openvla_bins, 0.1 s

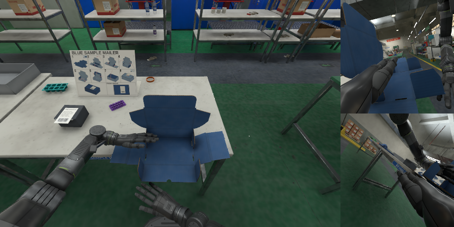R -78 410 638, -48 38 79, -73 -67 -12, 29, tips 55 104 75, 27 143 97, 4 153 102, -17 145 97, -39 121 88. L -132 191 666, 62 75 24, -79 57 23, 28, tips 55 -104 74, 27 -144 97, 4 -150 106, -17 -144 97, -40 -123 85. Base. Head 0 46. Camera 1446, 0 -69 -72

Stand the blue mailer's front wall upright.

126 123 123 128 128 128 77 128 128 128 128 128 128 128 128 128 128 128 128 128 128 128 128 128 128 128 128 128 75 128 128 128 128 128 128 128 128 128 128 128 128 128 128 128 128 128 128 128 128
